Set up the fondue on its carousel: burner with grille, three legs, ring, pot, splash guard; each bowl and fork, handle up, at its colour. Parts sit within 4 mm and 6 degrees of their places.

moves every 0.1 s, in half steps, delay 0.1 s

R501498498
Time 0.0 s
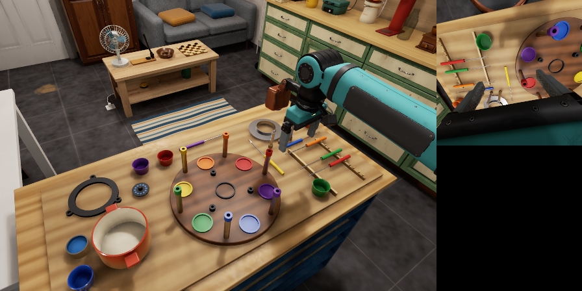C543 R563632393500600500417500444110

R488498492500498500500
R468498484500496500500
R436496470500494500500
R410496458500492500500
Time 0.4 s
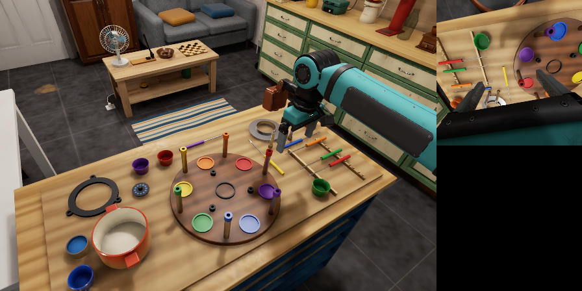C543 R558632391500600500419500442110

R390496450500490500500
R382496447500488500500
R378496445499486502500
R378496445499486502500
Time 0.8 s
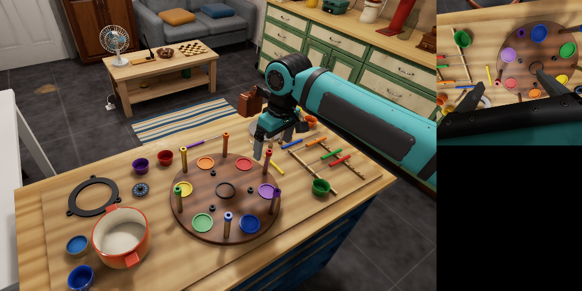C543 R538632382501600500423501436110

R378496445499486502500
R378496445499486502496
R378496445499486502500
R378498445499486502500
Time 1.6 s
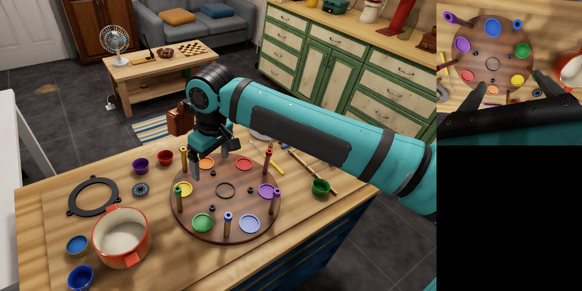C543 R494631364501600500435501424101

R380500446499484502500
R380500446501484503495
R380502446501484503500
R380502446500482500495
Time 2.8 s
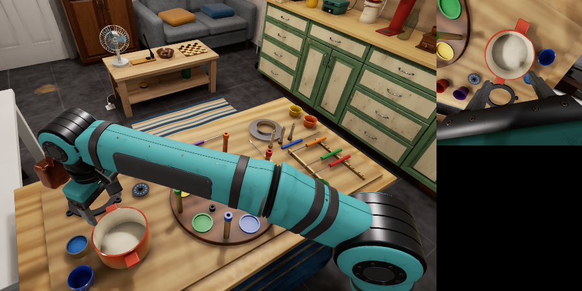C543 R432646339500600500466500406079

R409582467500480500500
R414584470500480500500
R430576476499482502500
R447560479499486502500
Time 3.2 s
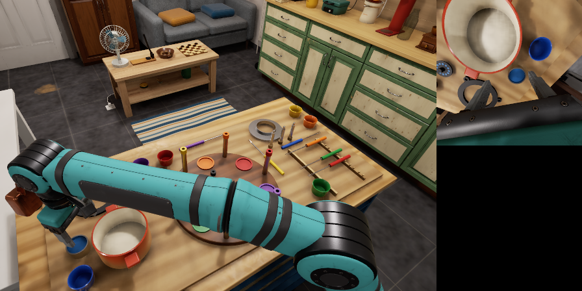C543 R416661334501600500477501403079

R469536489
R487516494
hold
hold
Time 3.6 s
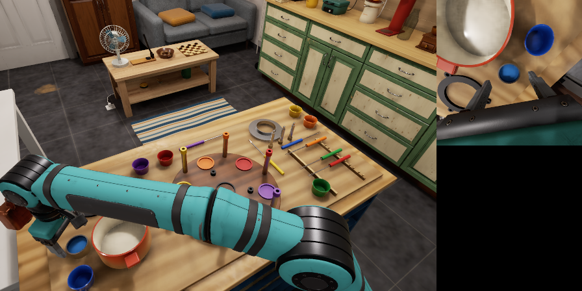C543 R411666332500600500481500402079

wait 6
R506494499
hold
hold
hold
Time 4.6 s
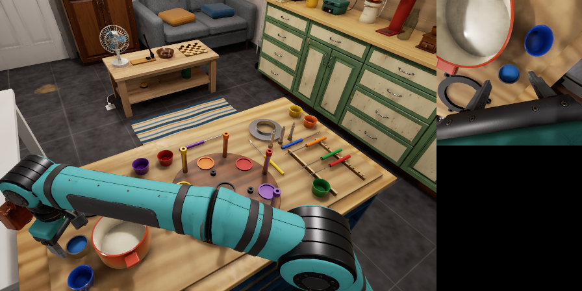C543 R412666332500600500480500402079

R502496501500498500500
hold
R503506499
R503524499
R501542498
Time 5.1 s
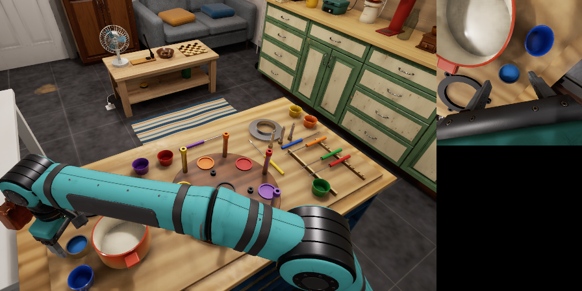C543 R412666332500600500481500402079

R500554500
R502552501
R503538499
R503520499
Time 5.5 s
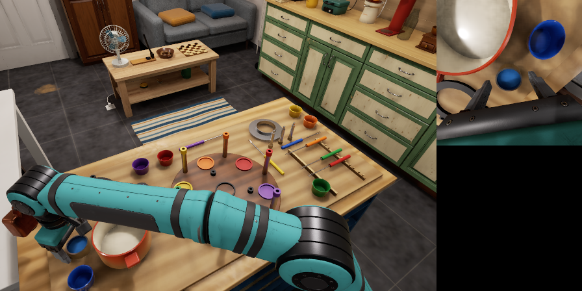C543 R411676333500600500481500402079

R503506499
hold
hold
hold
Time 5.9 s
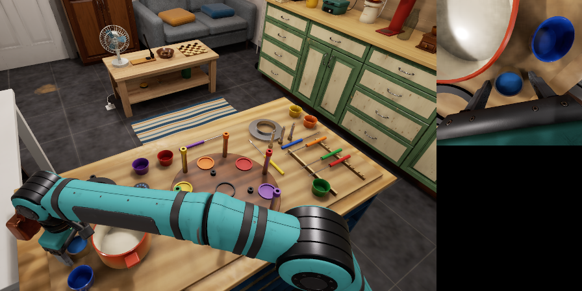C543 R411678333500600500481500402079

R503496499502500501460
R503496499502500501460
R503496499500500500460
hold
hold
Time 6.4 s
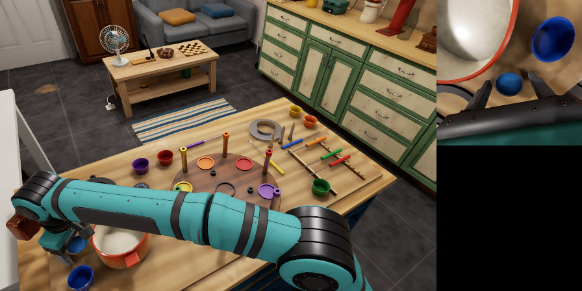C543 R411678333500600500481500402056

R503496499500500500460
R503496499500500500490
R503496499500500500490
R503486499500500500490
R503466499
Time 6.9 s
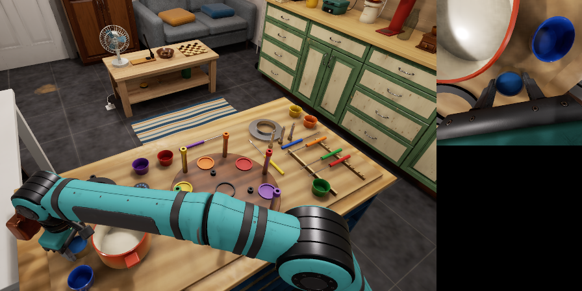C543 R411678333500600500481500402055

R511436502
R522406507
R535388516
R550380523
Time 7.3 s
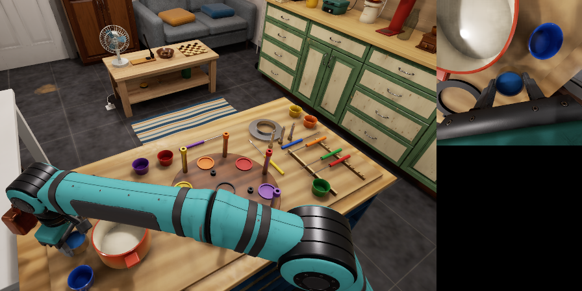C543 R413667333500600500481500402055

R561382530
R574388534
R580398538
R590408542
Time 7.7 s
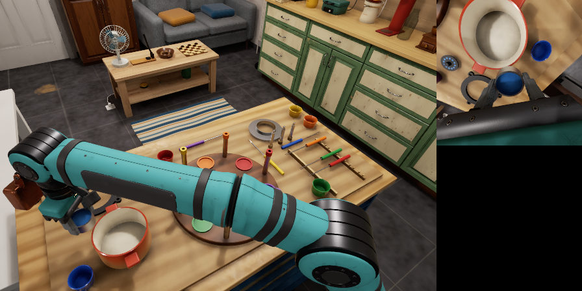C543 R424647338500600500481500402055

R600422548
R608436551
R615452554
R619470556
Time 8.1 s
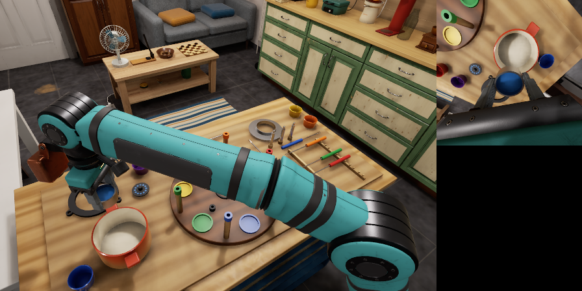C543 R441634347500600500481500402055

R622488558
R622502558
R620514557
R619524556
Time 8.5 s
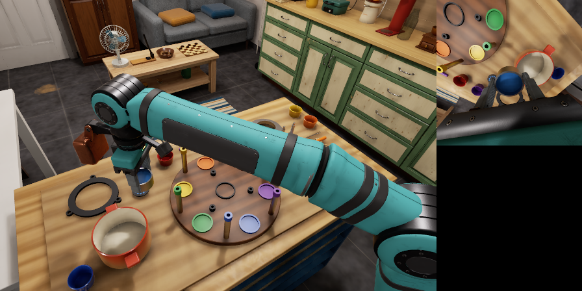C543 R462633357500600500481500402055

R616534556
R614544555
R610552555
R608560551
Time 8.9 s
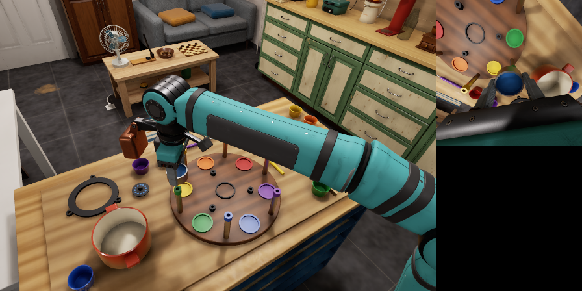C543 R482640366500600500481500402055

R603566551
R600574548
R594578547
R589584543
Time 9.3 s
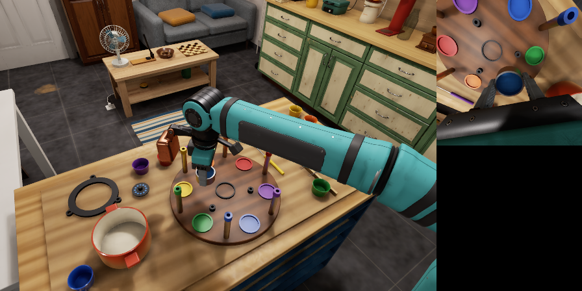C543 R500652375500600500481500402055

R572582535
R546574521
R521554509
R506530502
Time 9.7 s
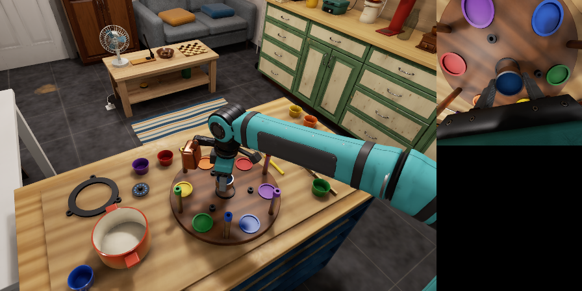C543 R511667381500600500481500402055

R503510499
hold
hold
hold
hold
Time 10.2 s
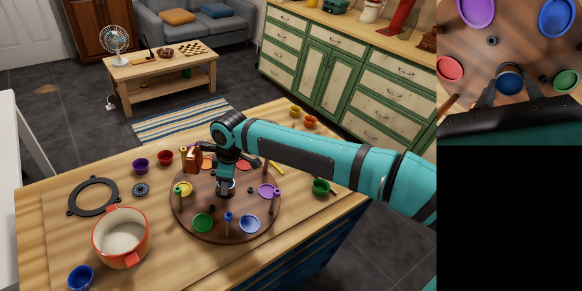C543 R512670381501600500481500402055

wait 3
R501500498
R501504498
R501510498
R501512498
R501512498
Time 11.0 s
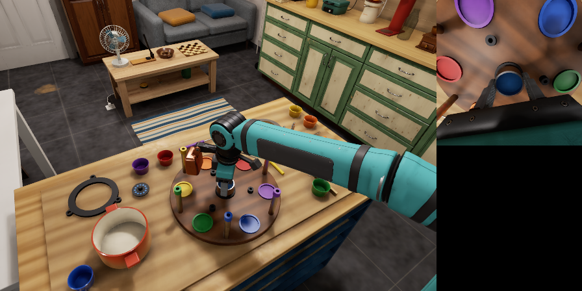C543 R512671381501600500481500402055

R503510499
R503508499
R503506499
hold
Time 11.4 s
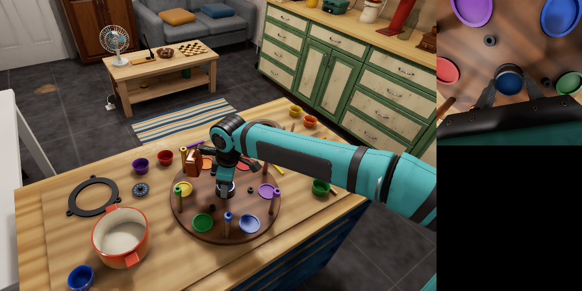C543 R512673381501600500481500402055

hold
hold
R501496498500500500517
hold
hold
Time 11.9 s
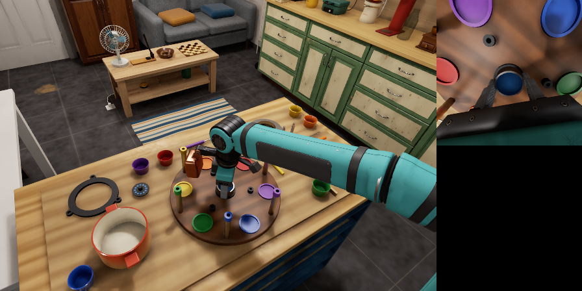C543 R512674381501600500481500402065

R503498499
hold
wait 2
R501476498
R498454499500500500497
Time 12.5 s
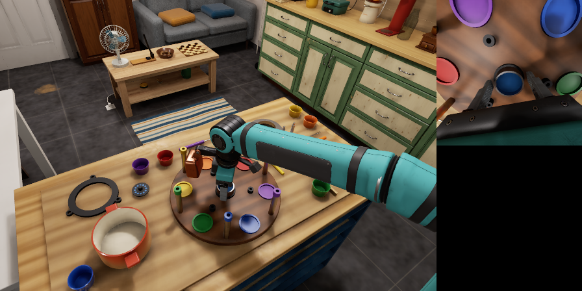C543 R512673381501600500481500402072

R478436500
R452436500500500500494
R416456500
R390478500500500500494
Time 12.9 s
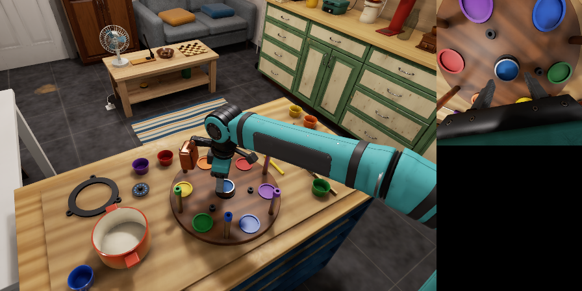C543 R505663381501600500481500402063

R374496499
R370502501499500502494
R370502501
R370502501501500503494
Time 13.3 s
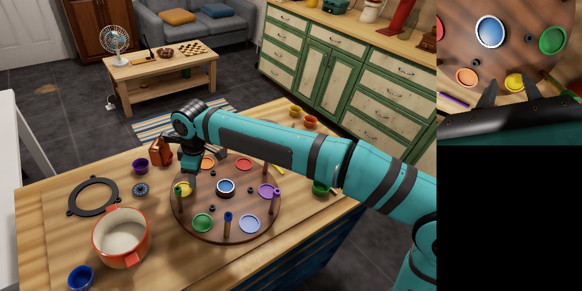C543 R482663382501600500481500402051

R371502500
R371502500502500501494
R373502501
R377502501499500502497
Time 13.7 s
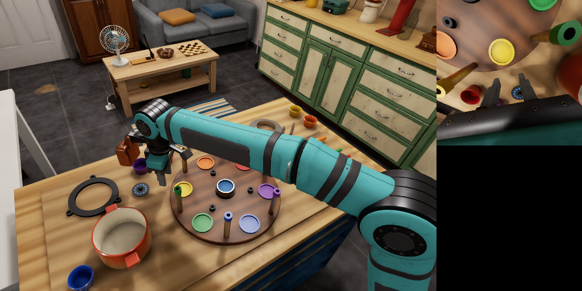C543 R458663382501600501481501402039

R399502501499500502500
R425500501
R458498502
hold
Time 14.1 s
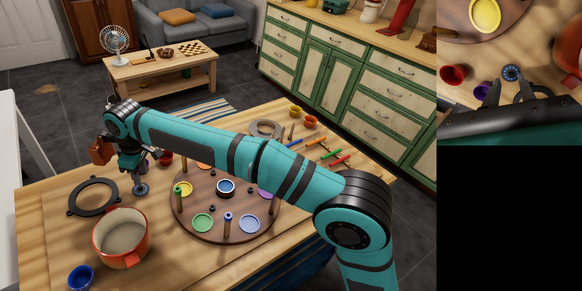C543 R443664383500600500481500402036

R497496498
hold
hold
R503498499
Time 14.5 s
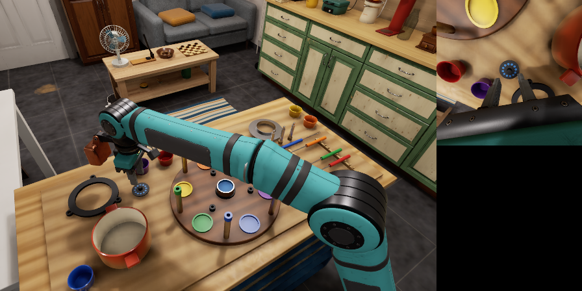C543 R442664383500600500481500402036

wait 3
R503518499
R503538499
R503558499
R503558499
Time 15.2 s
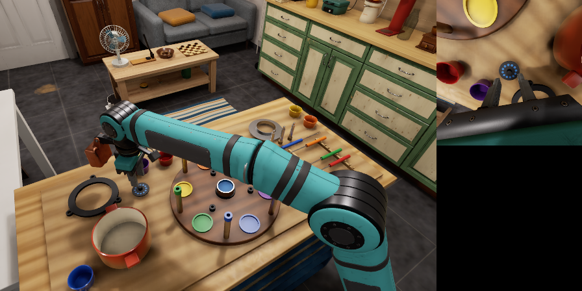C543 R442669383500600500481500402036

R503546499
R503530499
hold
hold
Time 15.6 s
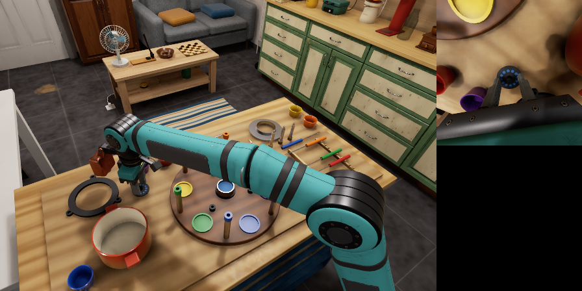C543 R442677383500600500481500402036

hold
R504496498
R506496494
hold
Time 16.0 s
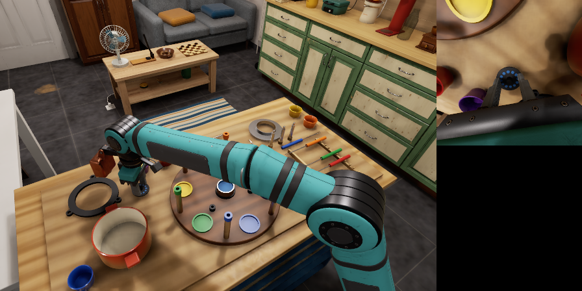C543 R443677382500600500481500402036

hold
hold
R503498499500500500464
R503498499
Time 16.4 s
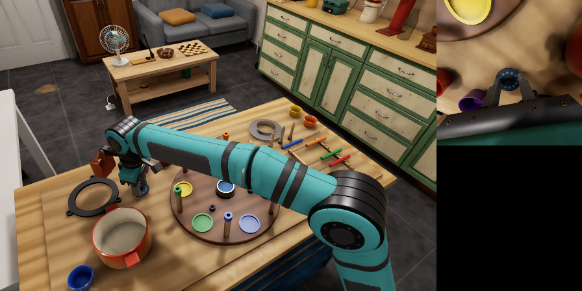C543 R443677382500600500481500402028

hold
hold
R503486499
R506464499
R527446499
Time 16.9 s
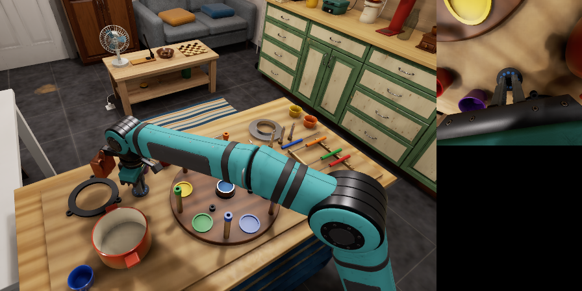C543 R443676382500600500481500402012

R562442500
R598450500
R620460499
R630470499
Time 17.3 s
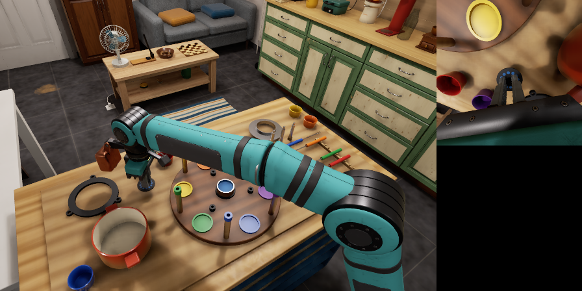C543 R454668382500600500481500402012

R631476500
R633476498
R631476500
R633474498
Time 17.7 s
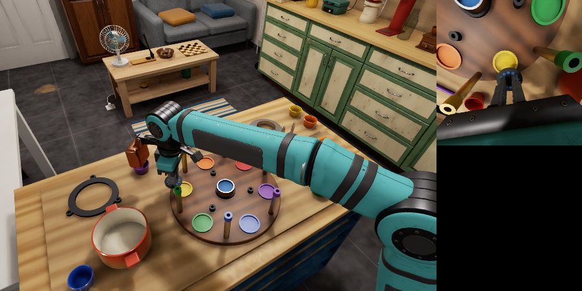C543 R477664381500600500481500402012

R631476500
R631478500
R630482499
R610496500
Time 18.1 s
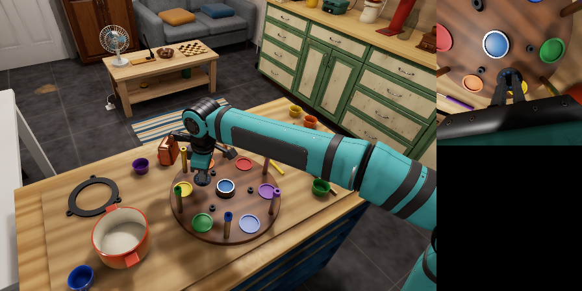C543 R500660381499600500481500402012

R572518499
R533530500
R510524499
hold
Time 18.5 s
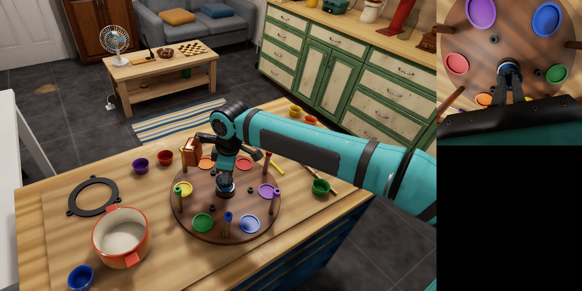C543 R512663381500600500481500402012

R503498499
R503498499
hold
R501498498
